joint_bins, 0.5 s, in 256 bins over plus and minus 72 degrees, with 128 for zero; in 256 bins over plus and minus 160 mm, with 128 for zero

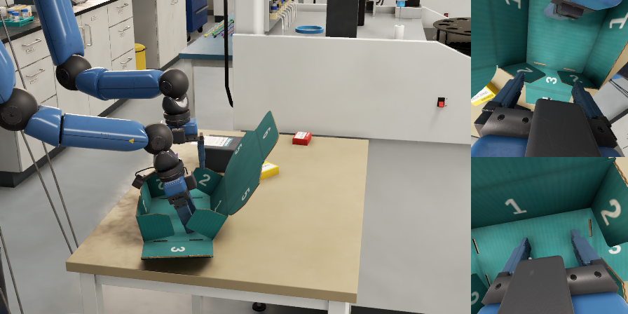R joints -23 13 67 -2 -61 8, 533 -34 19, 31 9 -95, 27 -96 0, 79. L joints -15 7 91 -1 -95 -60, 472 114 95, 6 1 -100, -96 -26 -6, 93. Torso joints 803. Base. Camera 949 -1414 746, -20 91 -37, 98 21 -1

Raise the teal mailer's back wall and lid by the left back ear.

131 123 164 130 97 124 109 128 127 126 128 131 128 148 128 128 128 128
